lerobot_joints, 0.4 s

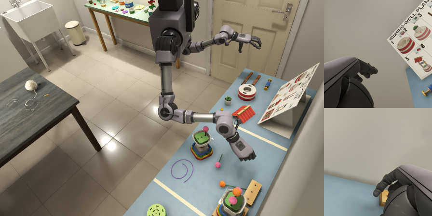R joints 4 38 96 22 -62 48, 528 -504 129, 17 18 -97, 81 -59 3, 29, tips 15 16 124, 23 76 126, 5 44 74, -11 40 66, -27 38 59. L joints -15 10 136 0 -55 0, 450 307 220, 49 12 -87, -87 12 -47, 96, tips 15 22 118, 27 -115 120, 5 -117 119, -17 -116 115, -42 -112 96. Torso joints 514. Base. Camera 448 -1150 1151, -33 60 -73, 93 35 -13
{"right_j1.pos": 4.5, "right_j2.pos": 37.5, "right_j3.pos": 96.4, "right_j4.pos": 21.6, "right_j5.pos": -61.9, "right_j6.pos": 47.5, "right_grip.pos": 30, "right_thumb_x.pos": 15.0, "right_thumb_y.pos": 16.3, "right_thumb_z.pos": 124.2, "right_index_x.pos": 23.1, "right_index_y.pos": 76.2, "right_index_z.pos": 125.7, "right_middle_x.pos": 5.0, "right_middle_y.pos": 43.8, "right_middle_z.pos": 74.1, "right_ring_x.pos": -11.3, "right_ring_y.pos": 39.8, "right_ring_z.pos": 65.8, "right_little_x.pos": -27.1, "right_little_y.pos": 37.9, "right_little_z.pos": 59.4, "left_j1.pos": -14.9, "left_j2.pos": 10.4, "left_j3.pos": 135.9, "left_j4.pos": 0.3, "left_j5.pos": -55.1, "left_j6.pos": 0.3, "left_grip.pos": 100, "left_thumb_x.pos": 15.5, "left_thumb_y.pos": 22.1, "left_thumb_z.pos": 117.5, "left_index_x.pos": 26.9, "left_index_y.pos": -114.7, "left_index_z.pos": 120.4, "left_middle_x.pos": 5.0, "left_middle_y.pos": -116.8, "left_middle_z.pos": 119.2, "left_ring_x.pos": -17.2, "left_ring_y.pos": -116.4, "left_ring_z.pos": 115.3, "left_little_x.pos": -41.9, "left_little_y.pos": -111.6, "left_little_z.pos": 96.0, "t1.pos": 513.6, "forward.pos": 0.0, "left.pos": 0.0, "turn_left.pos": 0.0}

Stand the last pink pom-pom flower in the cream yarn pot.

{"right_j1.pos": 6.9, "right_j2.pos": 41.9, "right_j3.pos": 82.2, "right_j4.pos": 47.9, "right_j5.pos": -44.0, "right_j6.pos": 37.5, "right_grip.pos": 30, "right_thumb_x.pos": 15.5, "right_thumb_y.pos": 16.9, "right_thumb_z.pos": 124.2, "right_index_x.pos": 23.4, "right_index_y.pos": 76.3, "right_index_z.pos": 125.7, "right_middle_x.pos": 5.0, "right_middle_y.pos": 43.8, "right_middle_z.pos": 74.2, "right_ring_x.pos": -11.5, "right_ring_y.pos": 39.8, "right_ring_z.pos": 65.9, "right_little_x.pos": -27.4, "right_little_y.pos": 37.8, "right_little_z.pos": 59.5, "left_j1.pos": -14.9, "left_j2.pos": 10.4, "left_j3.pos": 135.9, "left_j4.pos": 0.3, "left_j5.pos": -55.0, "left_j6.pos": 0.3, "left_grip.pos": 100, "left_thumb_x.pos": 15.2, "left_thumb_y.pos": 23.3, "left_thumb_z.pos": 117.7, "left_index_x.pos": 27.0, "left_index_y.pos": -118.2, "left_index_z.pos": 117.4, "left_middle_x.pos": 5.0, "left_middle_y.pos": -116.3, "left_middle_z.pos": 119.8, "left_ring_x.pos": -17.2, "left_ring_y.pos": -115.7, "left_ring_z.pos": 116.0, "left_little_x.pos": -42.2, "left_little_y.pos": -111.5, "left_little_z.pos": 96.5, "t1.pos": 513.6, "forward.pos": -0.2, "left.pos": -0.1, "turn_left.pos": 0.0}
